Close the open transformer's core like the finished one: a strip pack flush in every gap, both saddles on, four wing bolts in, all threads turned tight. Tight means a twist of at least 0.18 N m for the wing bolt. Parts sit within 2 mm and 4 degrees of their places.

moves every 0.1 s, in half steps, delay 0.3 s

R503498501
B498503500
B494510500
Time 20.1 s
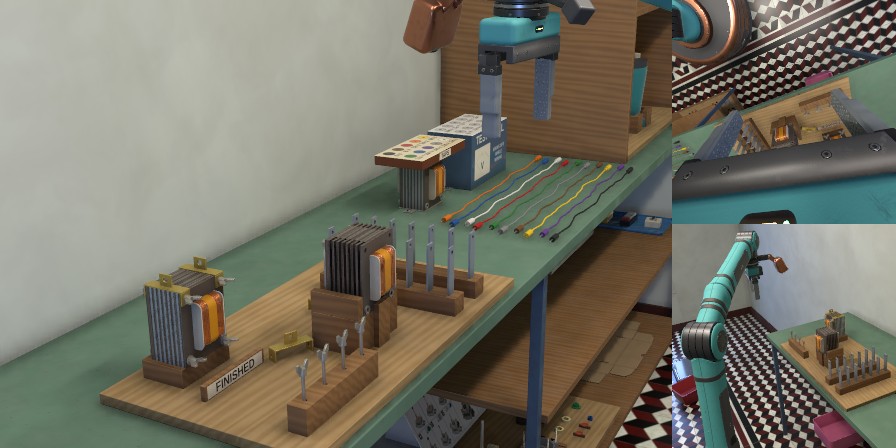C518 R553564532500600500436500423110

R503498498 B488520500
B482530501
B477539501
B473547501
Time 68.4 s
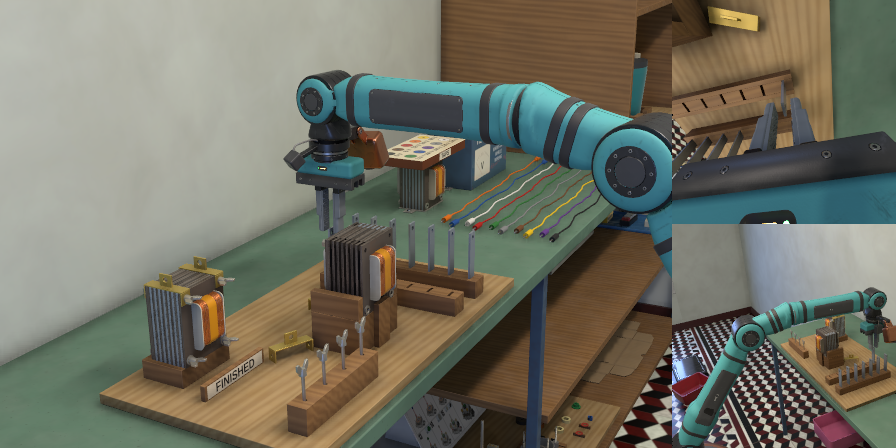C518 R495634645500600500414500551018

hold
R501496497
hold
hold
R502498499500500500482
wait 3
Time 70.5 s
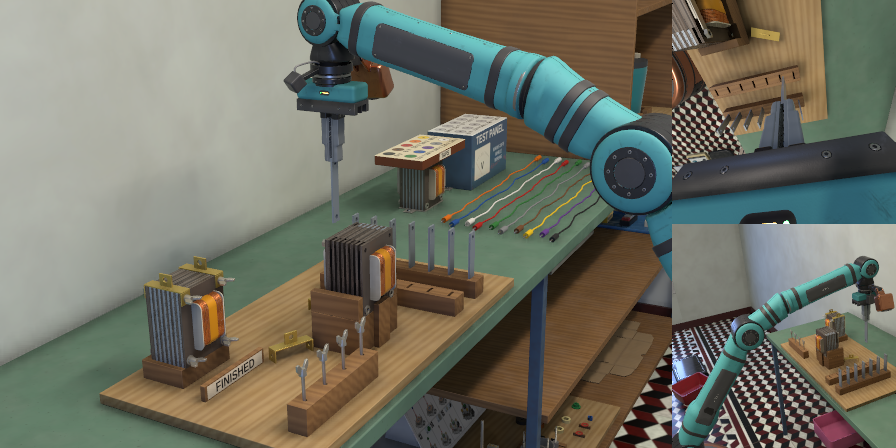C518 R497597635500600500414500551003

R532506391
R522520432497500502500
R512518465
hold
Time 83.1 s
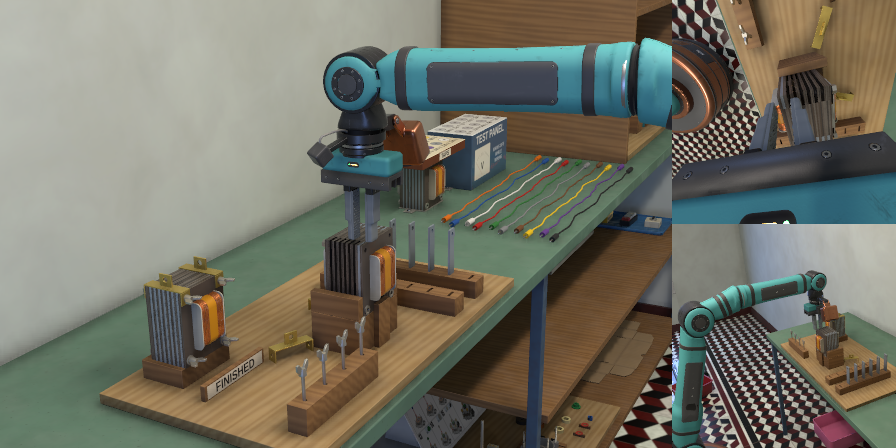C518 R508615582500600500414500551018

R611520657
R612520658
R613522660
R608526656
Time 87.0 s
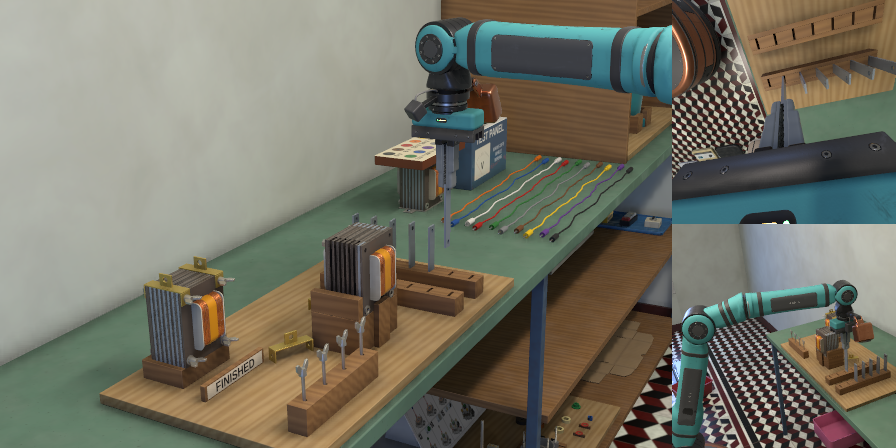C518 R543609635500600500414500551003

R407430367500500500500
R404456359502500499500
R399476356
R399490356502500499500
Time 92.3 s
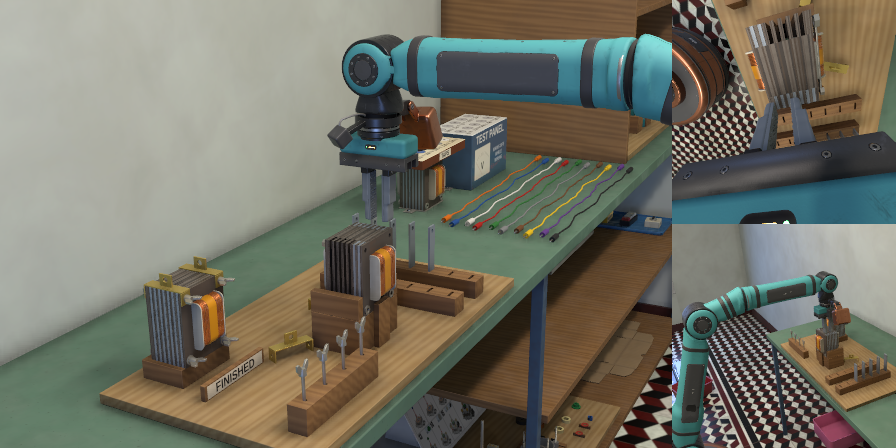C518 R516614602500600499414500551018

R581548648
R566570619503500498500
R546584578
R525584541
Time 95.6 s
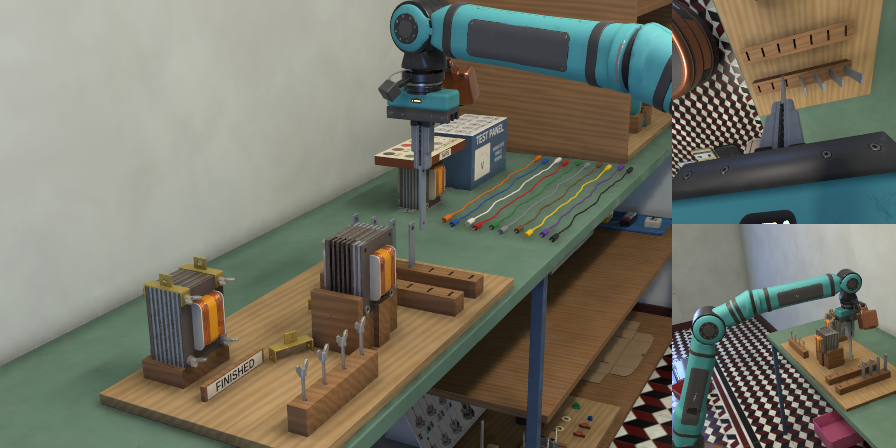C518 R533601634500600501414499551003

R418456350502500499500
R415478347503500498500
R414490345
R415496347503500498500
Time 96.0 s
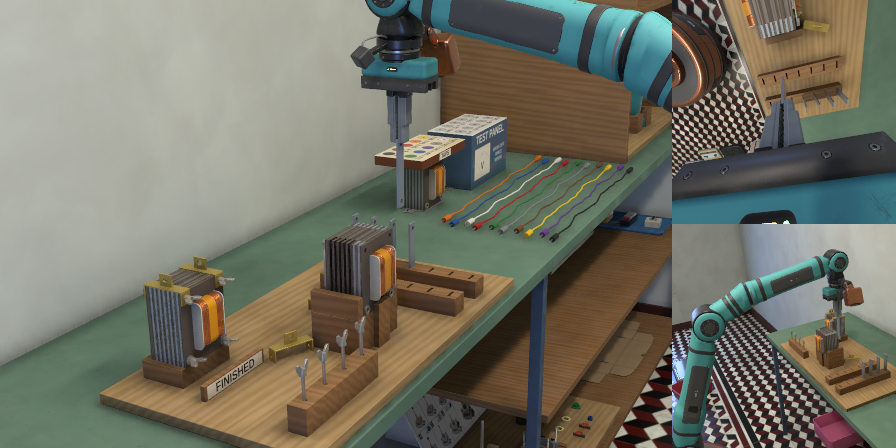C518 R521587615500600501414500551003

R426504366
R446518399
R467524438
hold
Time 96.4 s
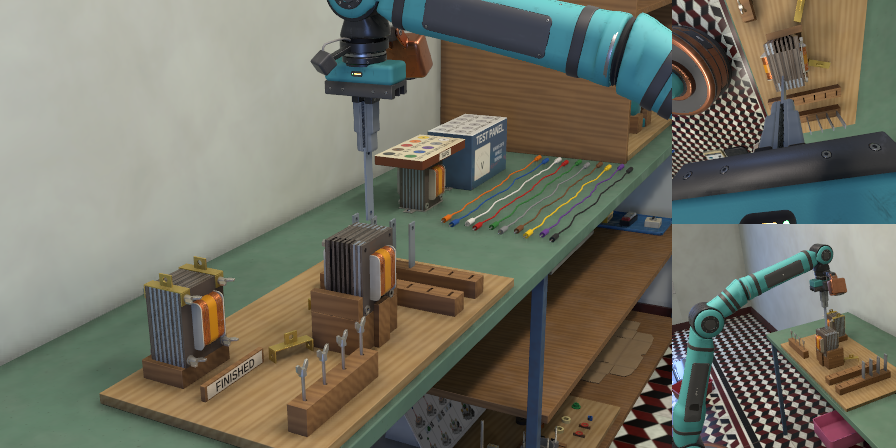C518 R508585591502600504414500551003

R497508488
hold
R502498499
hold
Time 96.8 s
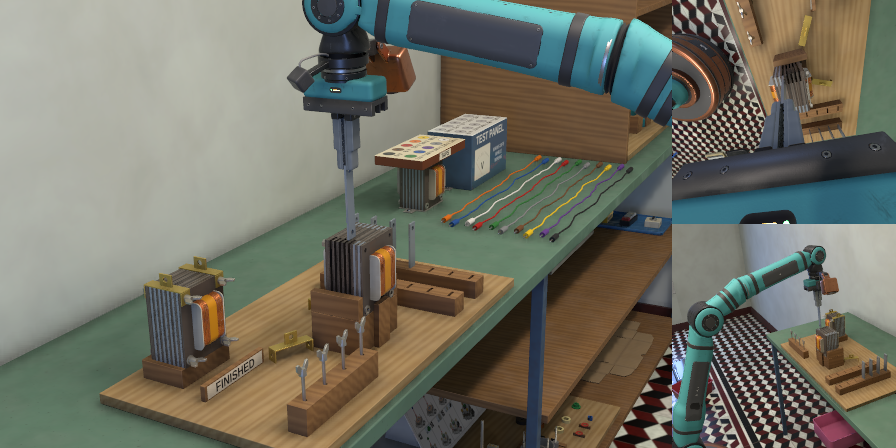C518 R502589581502600504414500551003

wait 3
R506498501
R507498503
hold
hold
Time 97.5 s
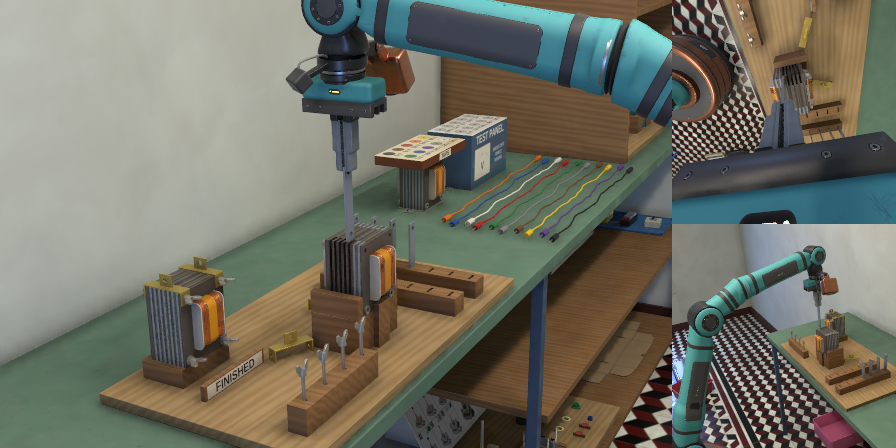C518 R502589580502600504414500551003

R503496501
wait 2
R503506501502500499500
R503516501
R503528501
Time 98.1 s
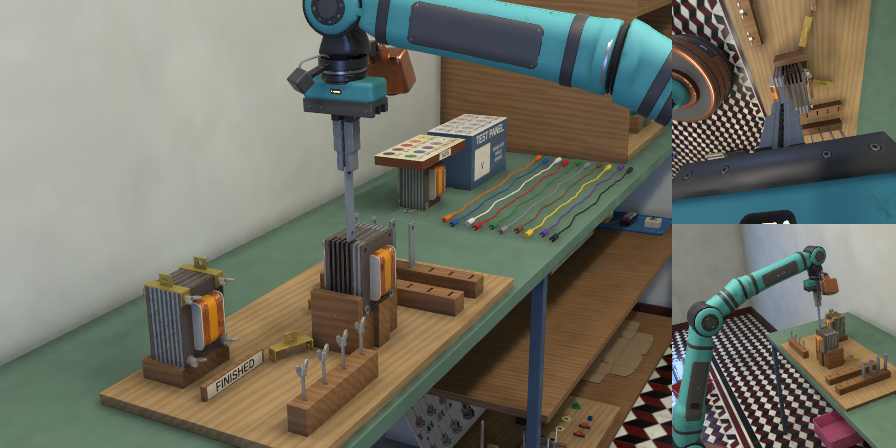C518 R502589581502600504414500551003

R503540501
R505552504
R506562505
R507570507
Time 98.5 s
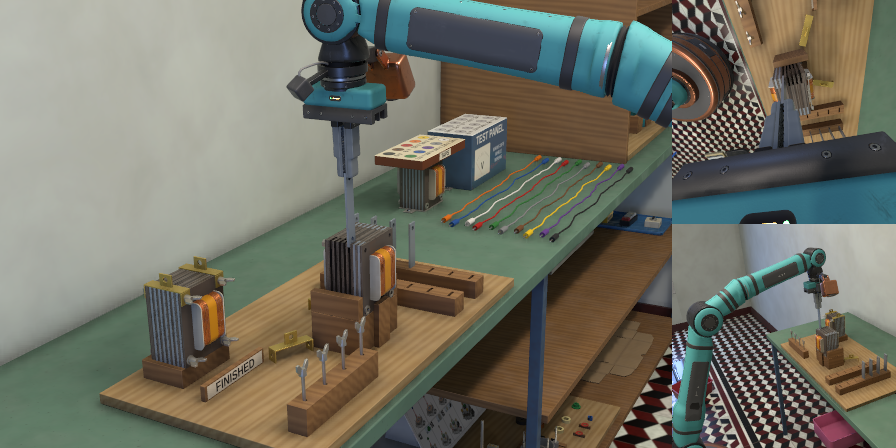C518 R502592581503600504414500551003

R506574505
R505574504
R504570502498500501500
R505562504495500503500
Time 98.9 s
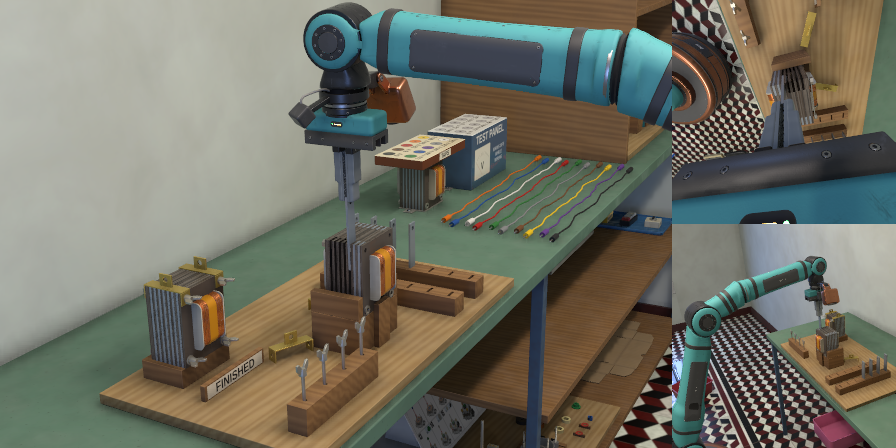C518 R503602582503600504414500551003

R505552504493500504500
R505534504
R504518502
hold
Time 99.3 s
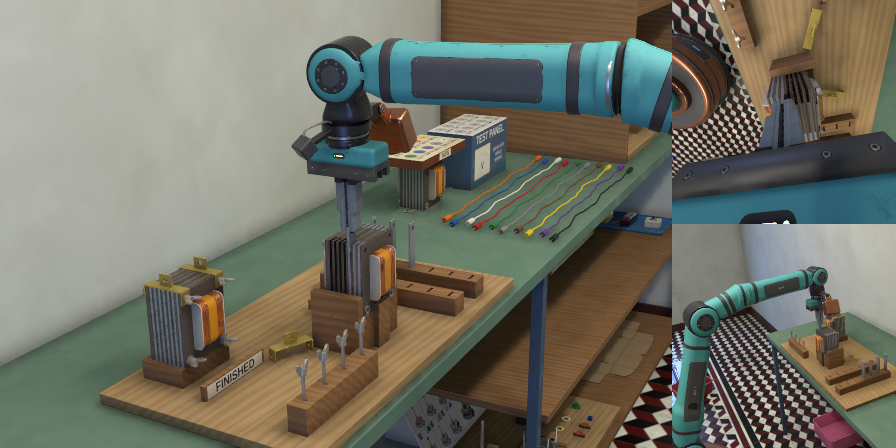C518 R503613582502600503414500551003

hold
hold
R503496501498500501515
hold
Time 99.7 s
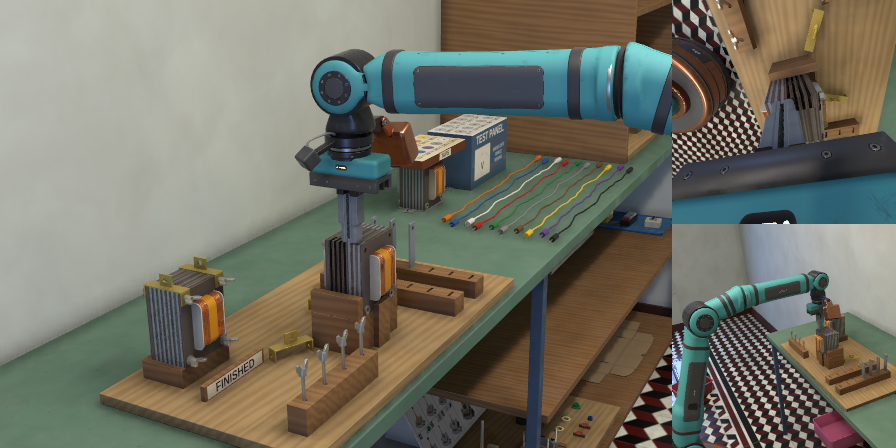C518 R503617583501600501414500551003

hold
hold
R504494502
R508478512
R516464530
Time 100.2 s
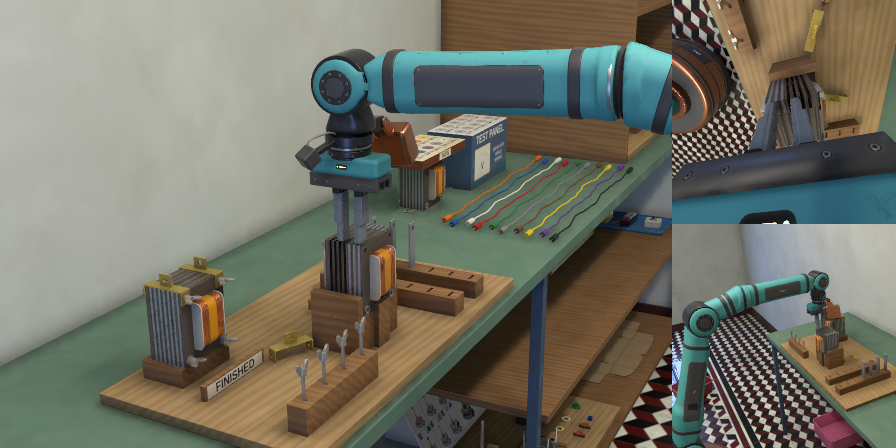C518 R503617583500600501414500551018

R533470574
R550488620
R565508656
R572516674
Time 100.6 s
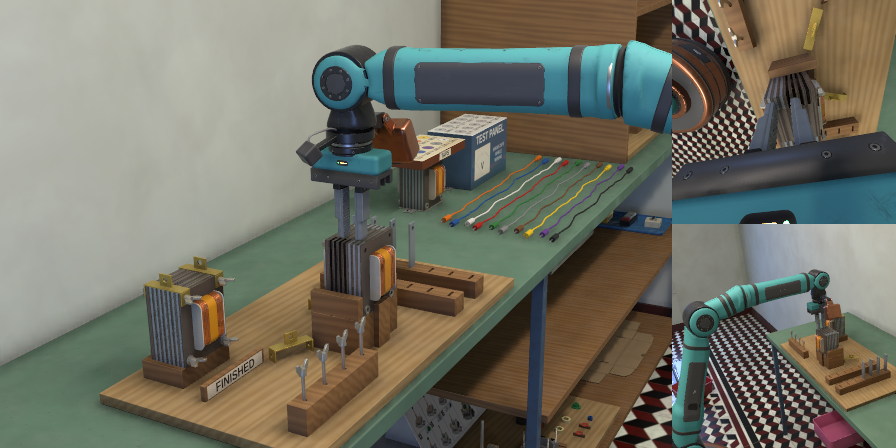C518 R504615584500600500414500551018

R577518677
R578520679
R578522679
R574526677
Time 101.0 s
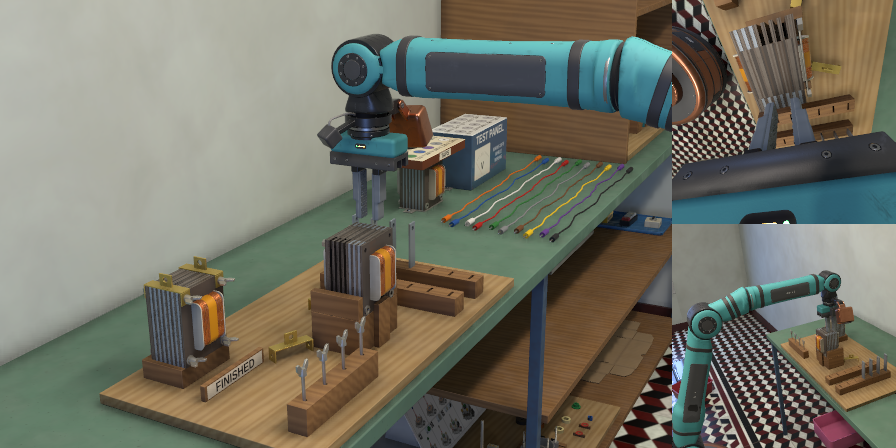C518 R512614604500600500414500551018

R565546656
R555570627
R537584583
R520582544
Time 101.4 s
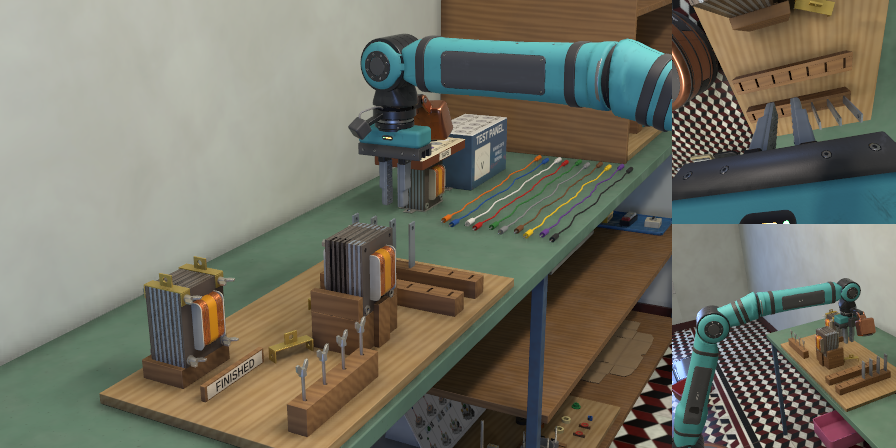C518 R523618632500600500414500551018

R508560516
R502532503
hold
hold
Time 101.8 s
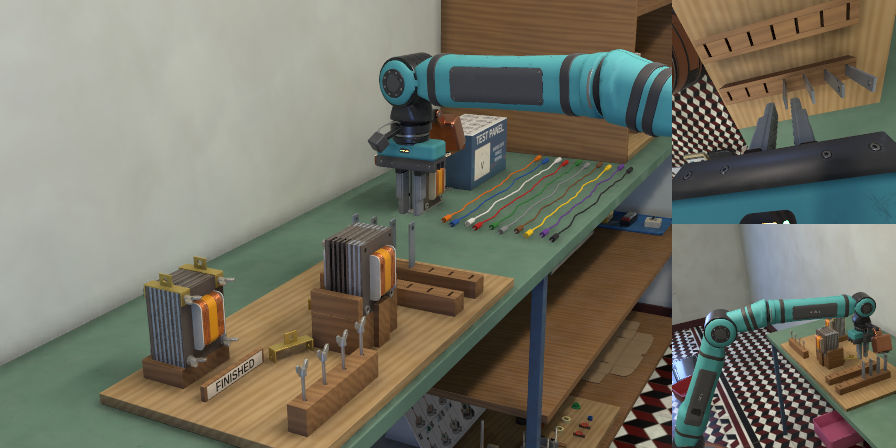C518 R530629649500600500414500551018

hold
hold
hold
hold
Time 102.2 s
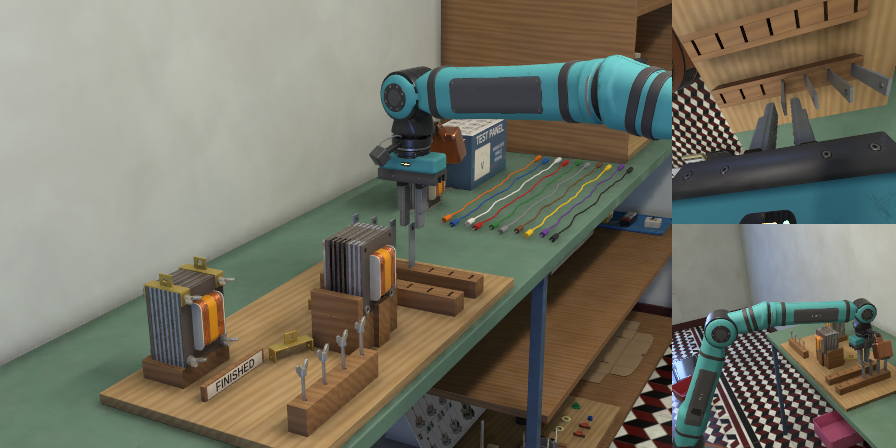C518 R530634649500600500414500551018

R499496496
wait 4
R499498498500500500482
hold
hold
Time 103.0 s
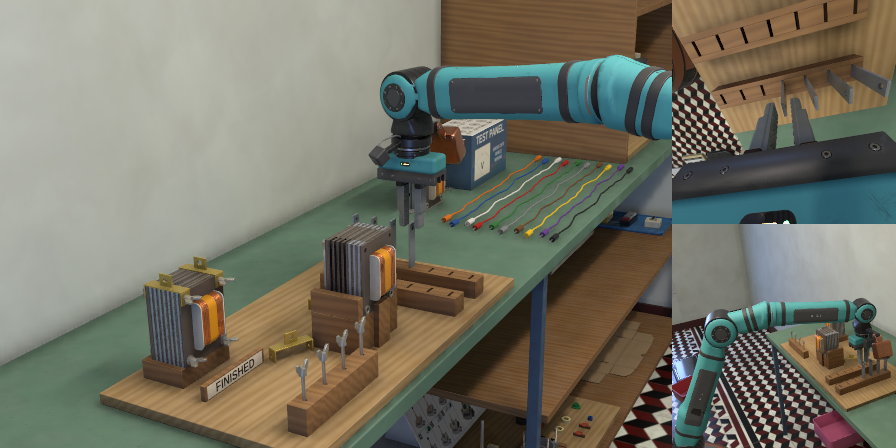C518 R530634649500600500414500551018

hold
R502486499
R502462499
R502430496
R501396494
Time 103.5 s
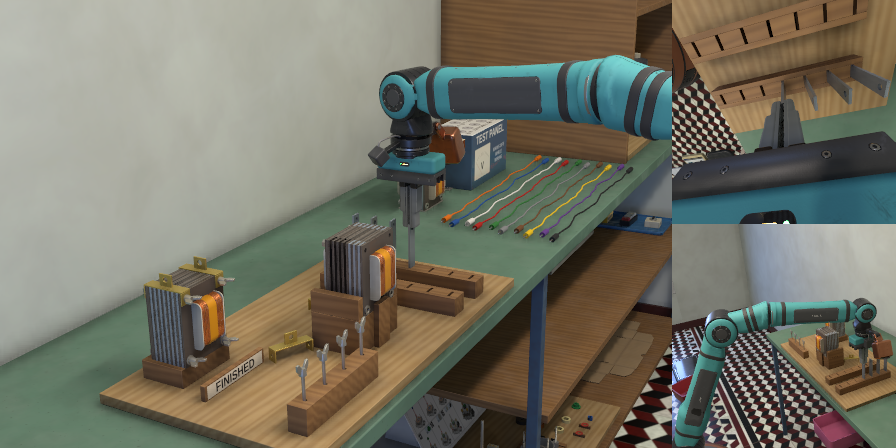C518 R530634649500600500414500551003

R495370479
R484354455
R472350430
R460356406
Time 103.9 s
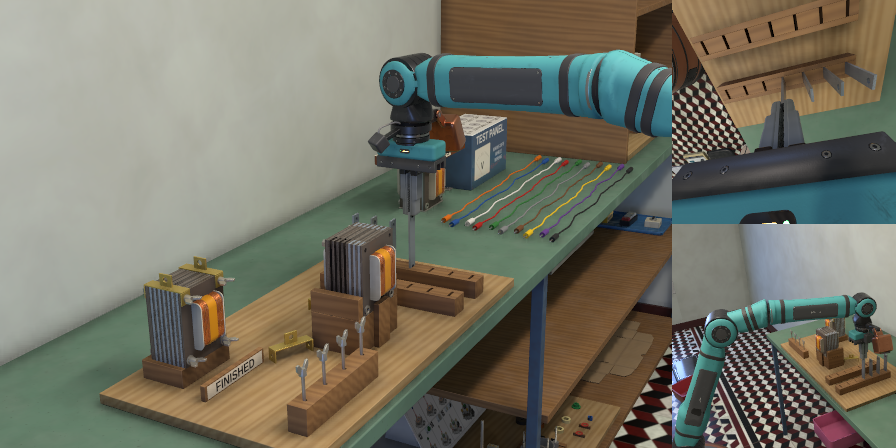C518 R530626649500600500414500551003

R454368389
R448382373
R443404362500500500500
R438430351
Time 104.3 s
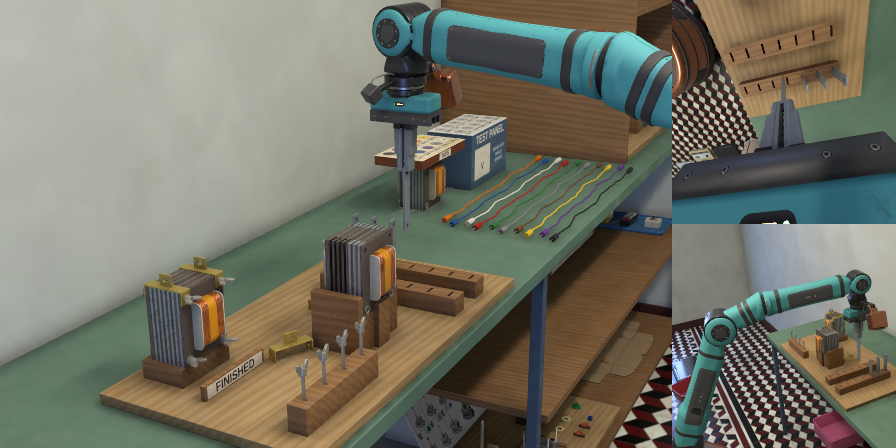C518 R525601639500600501414500551003

R433456345502500499500
R431476339503500498500
R432488336
R433494337503500498500
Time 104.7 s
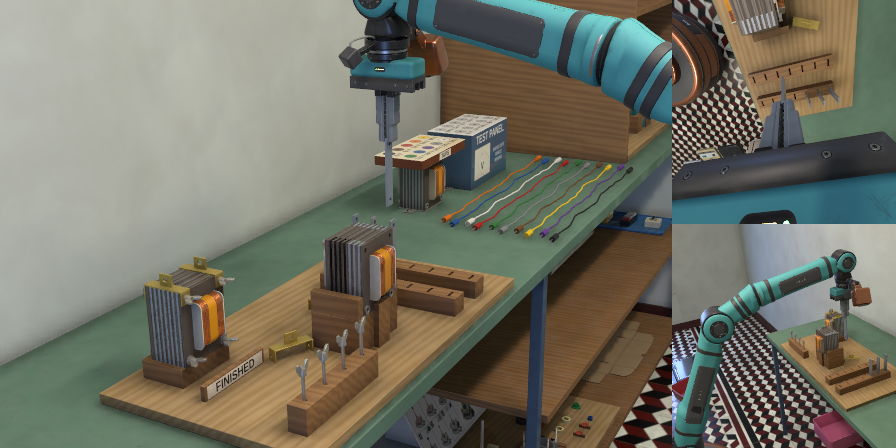C518 R518588621500600501414500551003

R441506359
R454518393
R474524433500500500500
R489518466
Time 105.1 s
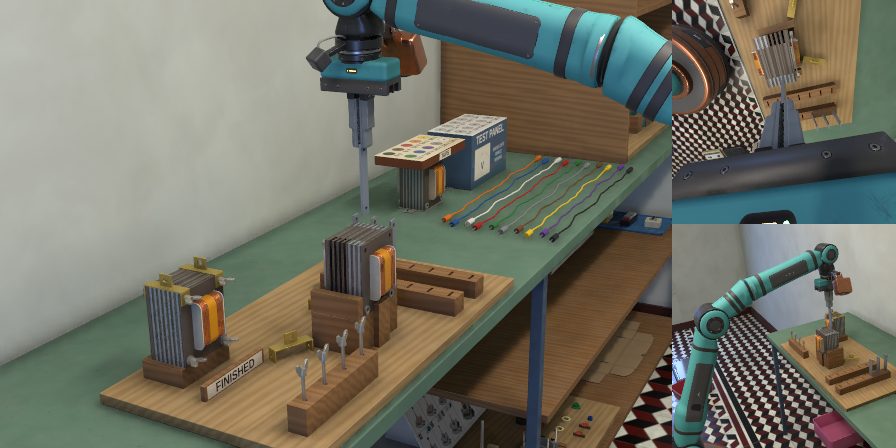C518 R505585593502600503414500551003

R498508487
hold
hold
hold
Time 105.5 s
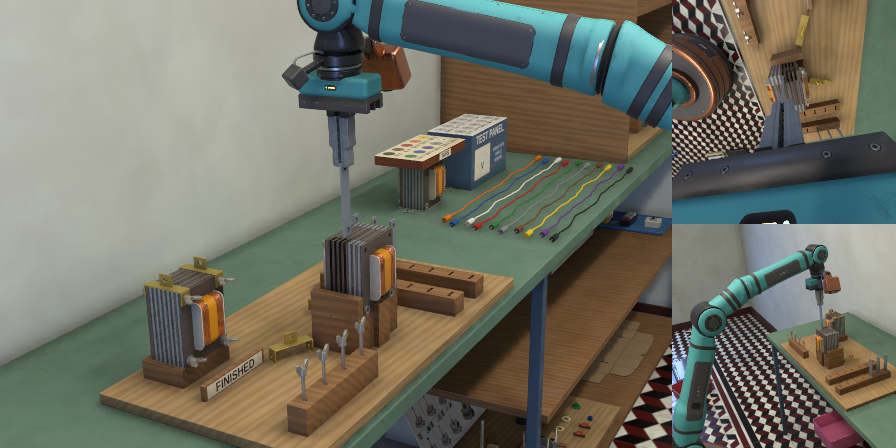C518 R501588582502600504414500551003

hold
hold
R504496502
R505496504
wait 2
R504498499
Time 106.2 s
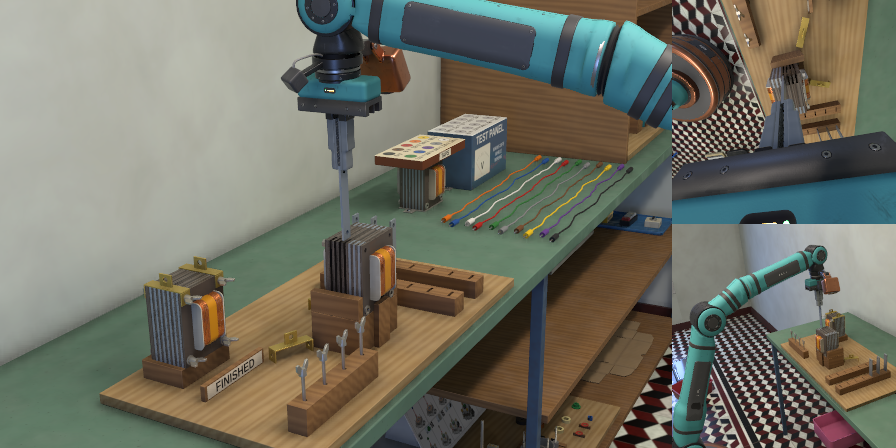C518 R500589582502600504414500551003

hold
hold
hold
R503500501
R503502501
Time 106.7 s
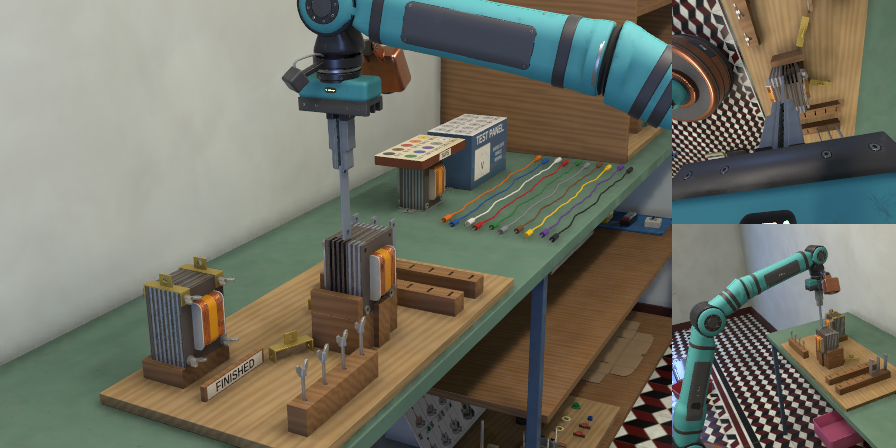C518 R501589582502600504414500551003

R503508501
R503514501
R503524501
R503536501
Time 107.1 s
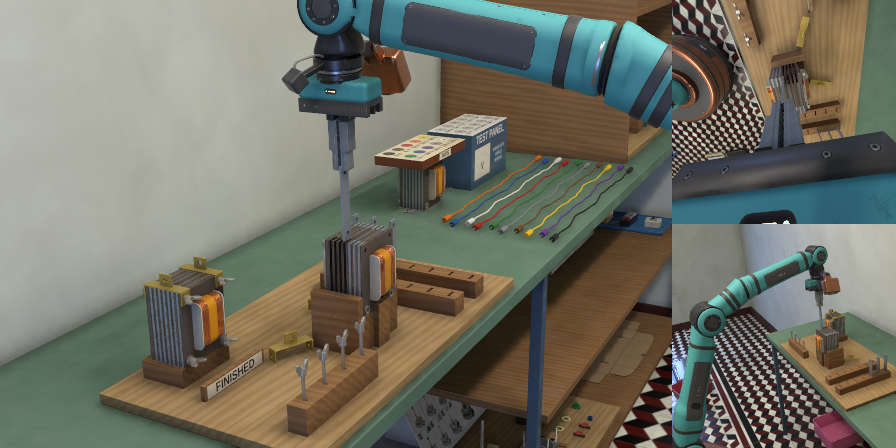C518 R501589582502600504414500551003

R505550504
R506564505
R507570507
R506574505
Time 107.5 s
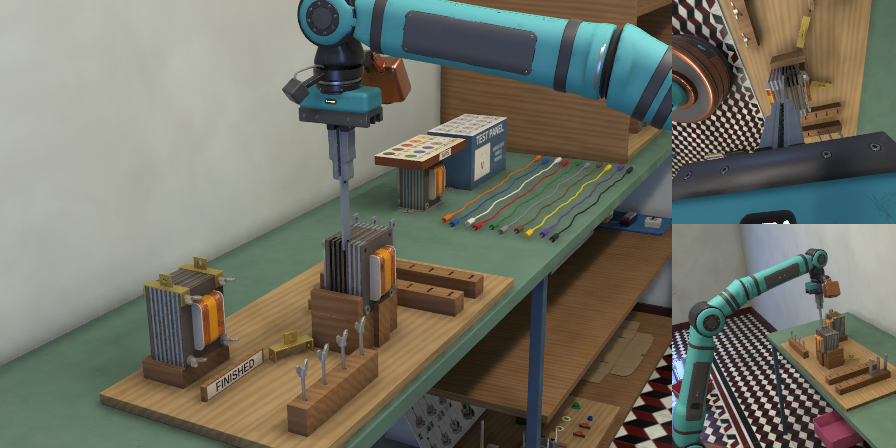C518 R501594582502600504414500551003

R505574504
R504570502499500503500
R505564504495500503500
R505552504493500504500
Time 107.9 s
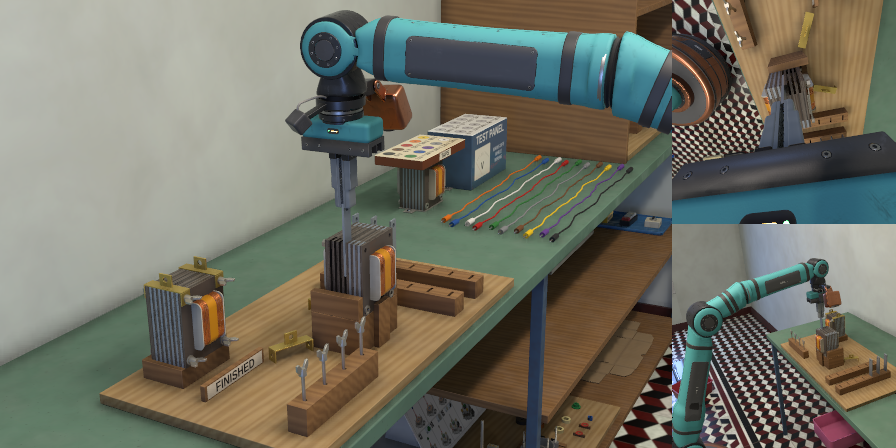C518 R501605583502600504414500551003

R505536504
hold
hold
hold
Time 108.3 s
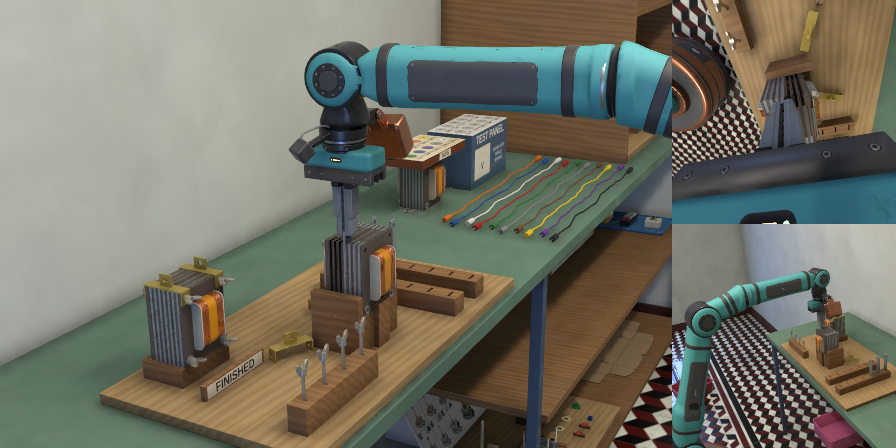C518 R501615583501600501414500551003

hold
R504498502498500501515
hold
hold
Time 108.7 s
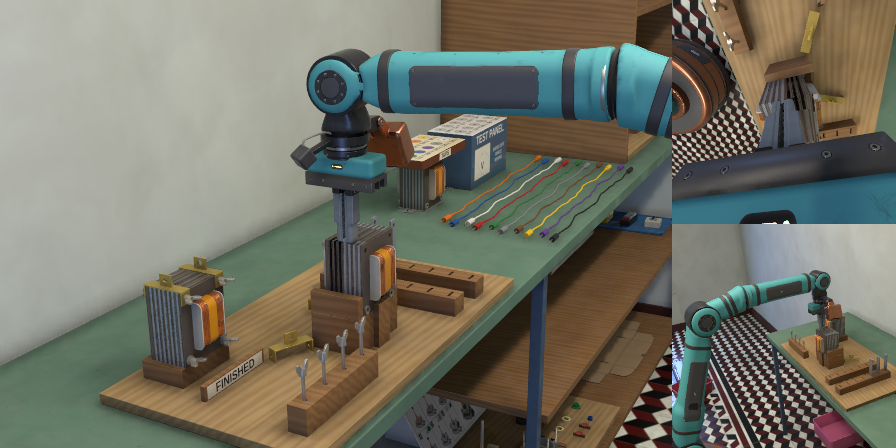C518 R502617583500600501414500551003

hold
R503494501
R506476513
R512462533
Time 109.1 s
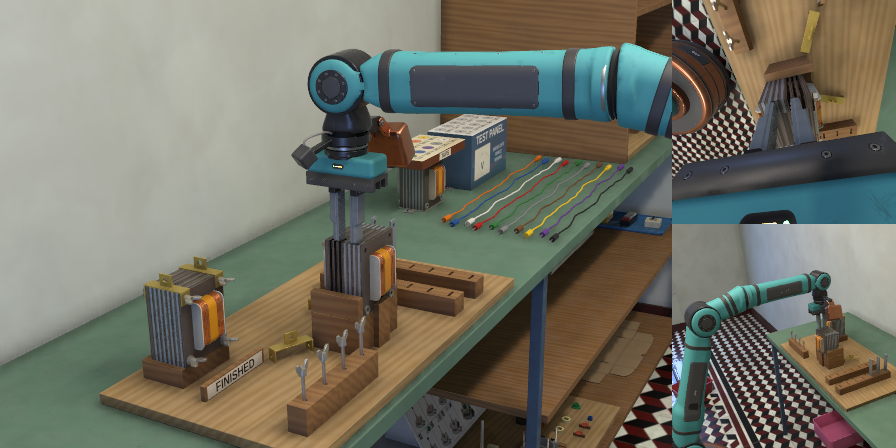C518 R502617584500600500414500551018

R525468580
R538488627
R549508665
R556516682
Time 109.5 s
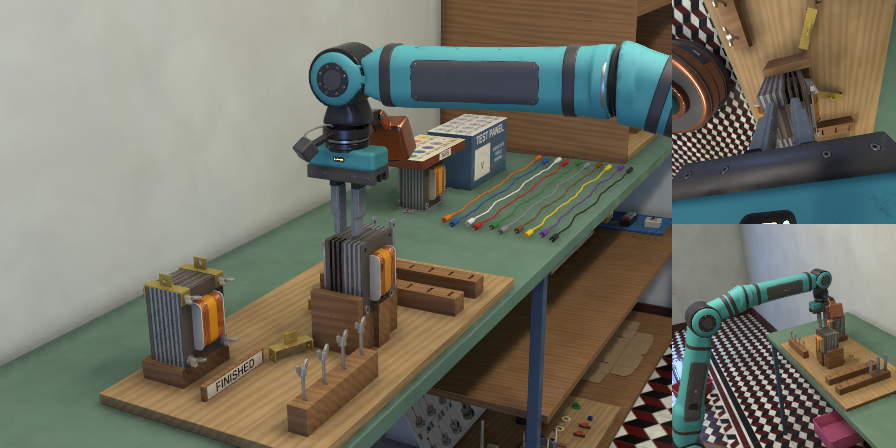C518 R503613588500600500414500551018

R558520688
R559520690
R559522690
R558526685
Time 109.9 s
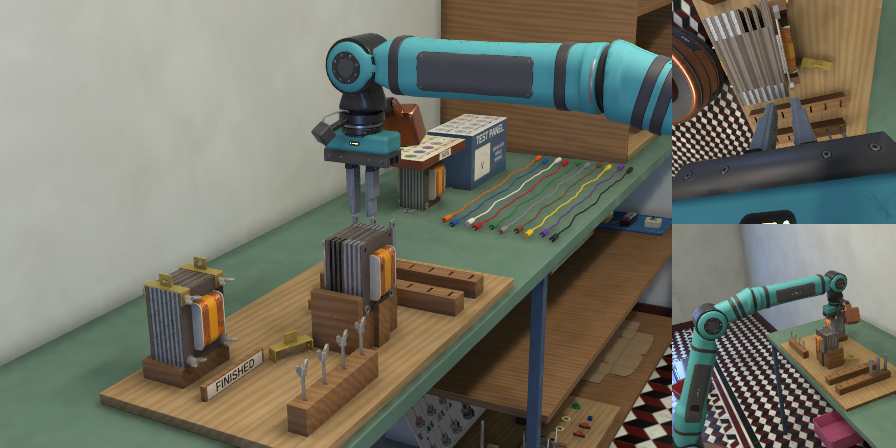C518 R509615610500600499414500551018

R552546665
R542568636
R527584590
R515584548
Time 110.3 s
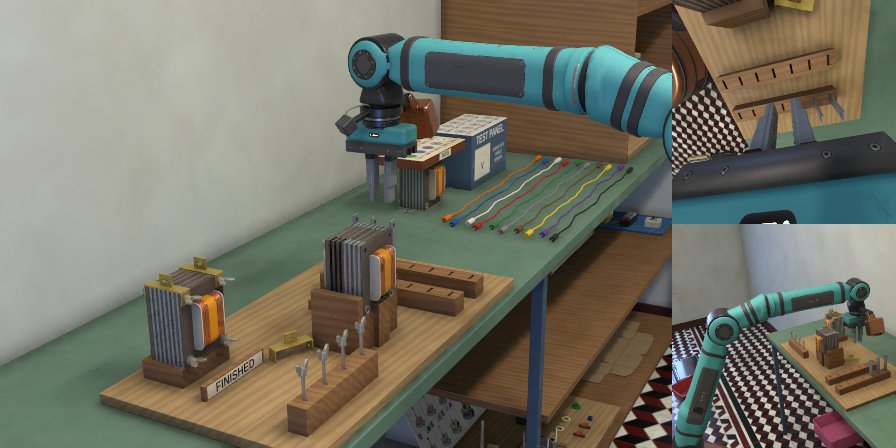C518 R517618639500600499414500551018

R508560519
hold
hold
hold
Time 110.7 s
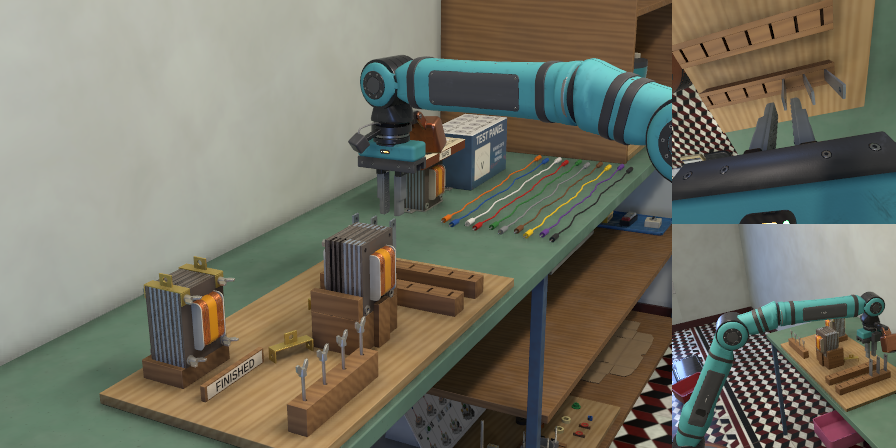C518 R522631654500600499414500551018

hold
hold
hold
hold
R498498497
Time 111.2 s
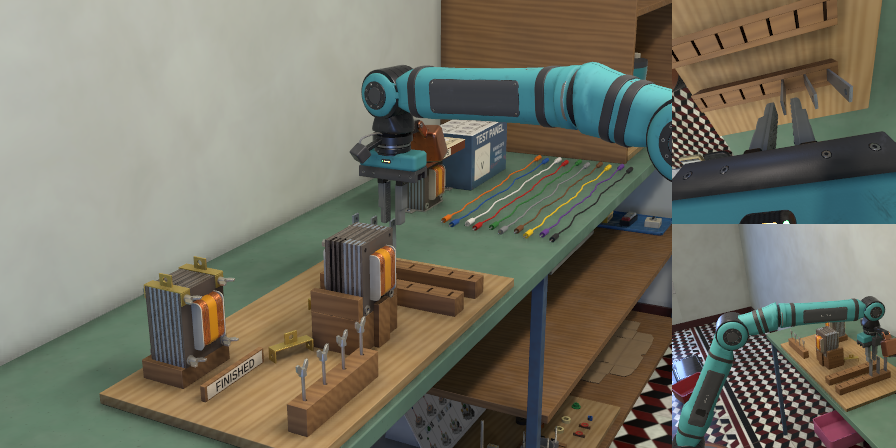C518 R522634654500600500414500551018

R497498495
hold
hold
hold
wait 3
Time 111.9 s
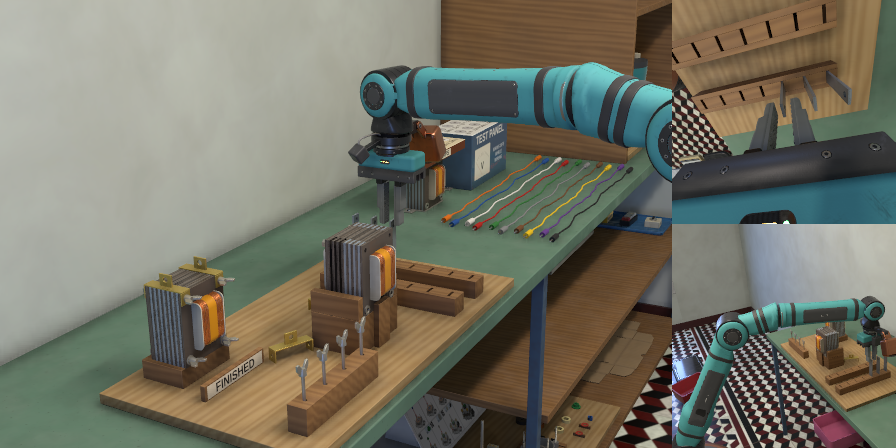C518 R521634654500600500414500551018

R503496498
hold
hold
hold
R501498497500498500482
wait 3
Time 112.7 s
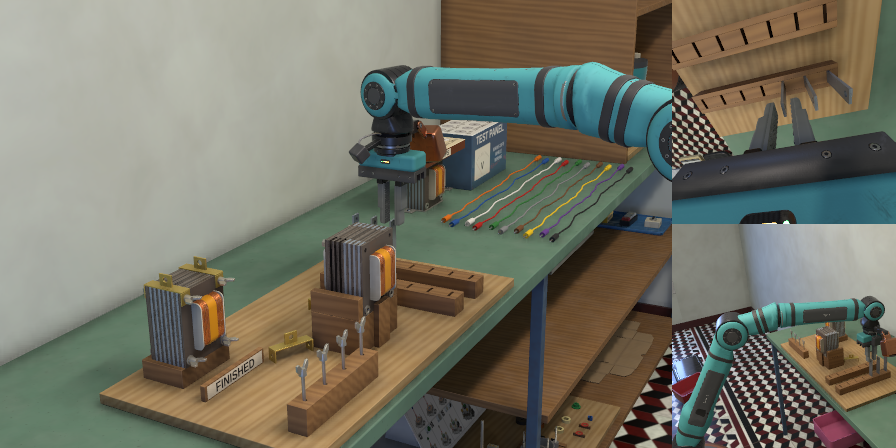C518 R522634654500600500414500551007

R502494499
R502474499
R501448497
R501410494
R498380487
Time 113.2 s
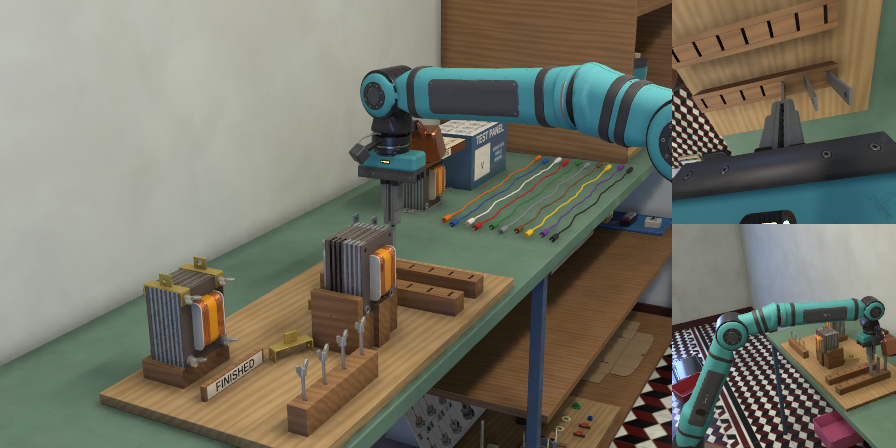C518 R522633654500600500414500551003

R492358467
R483350439
R474354411
R467360392
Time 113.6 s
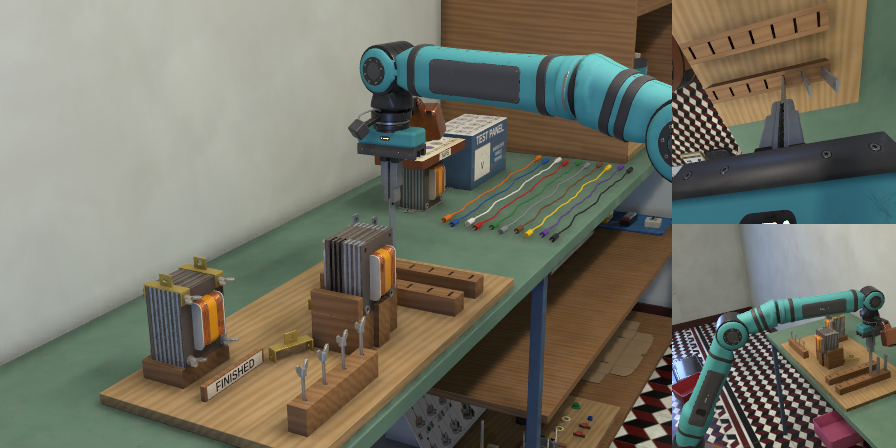C518 R521620653500600500414500551003

R461376374
R457392362500500500500
R453420348502500499500
R450444338
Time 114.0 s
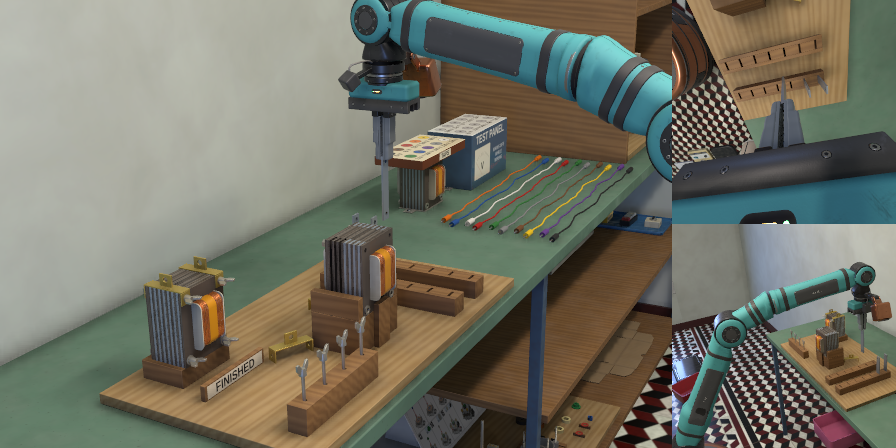C518 R517596638500600500414500551003

R447468330502500499500
R448482327502500499500
R446494329503500498500
R450498338
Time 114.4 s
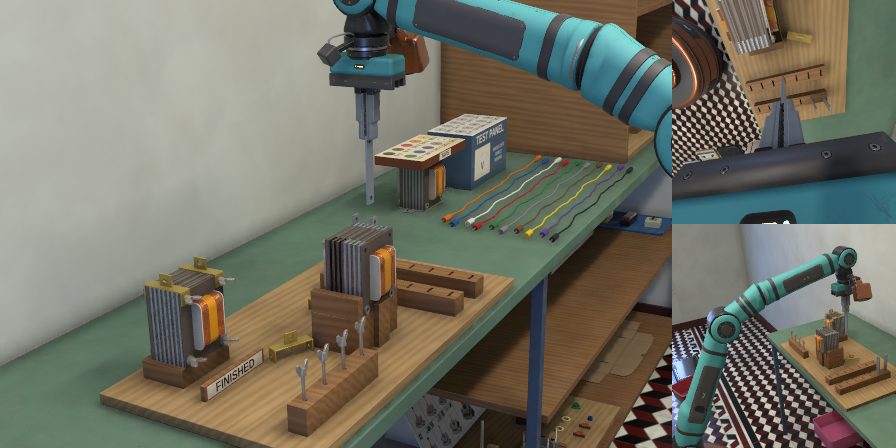C518 R510586617500600501414500551003

R462512369
R474522409
R487522449500500500500
hold
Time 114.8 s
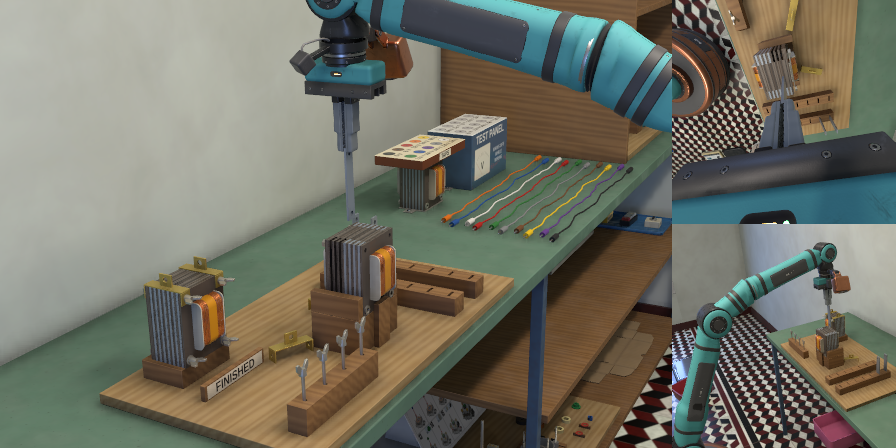C518 R501585591502600503414500551003

hold
hold
hold
hold
